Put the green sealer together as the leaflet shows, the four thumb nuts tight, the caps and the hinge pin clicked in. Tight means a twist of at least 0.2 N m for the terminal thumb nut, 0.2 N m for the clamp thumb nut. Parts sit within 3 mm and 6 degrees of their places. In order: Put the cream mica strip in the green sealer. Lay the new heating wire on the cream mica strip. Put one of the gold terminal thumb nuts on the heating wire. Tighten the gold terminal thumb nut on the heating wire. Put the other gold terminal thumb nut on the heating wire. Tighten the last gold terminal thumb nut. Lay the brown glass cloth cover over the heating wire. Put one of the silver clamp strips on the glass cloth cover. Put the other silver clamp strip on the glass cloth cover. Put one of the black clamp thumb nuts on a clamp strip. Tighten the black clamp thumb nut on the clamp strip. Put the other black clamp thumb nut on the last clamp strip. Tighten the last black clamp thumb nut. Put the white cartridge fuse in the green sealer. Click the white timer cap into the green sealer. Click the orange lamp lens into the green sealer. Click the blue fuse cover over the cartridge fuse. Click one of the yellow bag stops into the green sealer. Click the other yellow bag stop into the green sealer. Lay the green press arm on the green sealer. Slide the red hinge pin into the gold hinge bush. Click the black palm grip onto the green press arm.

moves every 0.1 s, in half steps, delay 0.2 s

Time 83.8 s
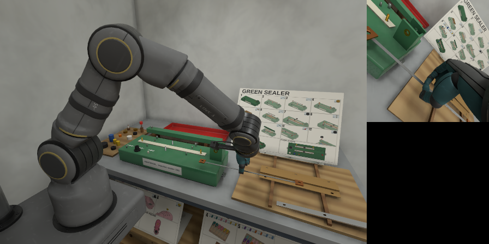C520 R542584379500600500547500588000t514532590i516542592m506538554e469493343

R500438507
R494416529
R489418558
R484442594500502500500
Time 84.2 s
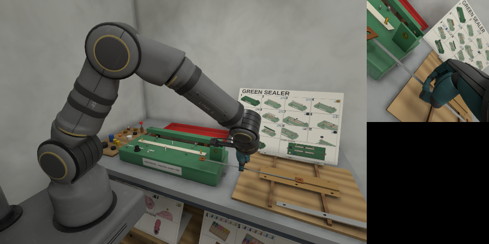C520 R542580380500600500547500588000t514532590i516542592m506538554e467491343

R478468618
R472488632
R466498636500502500500
R452500630
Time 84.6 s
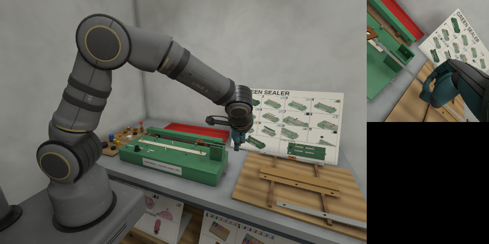C520 R540570392500600500547500588000t514532590i516542592m506538554e463488348

R436500621
R415500606502502499500
R398500590
R384500571501504497500
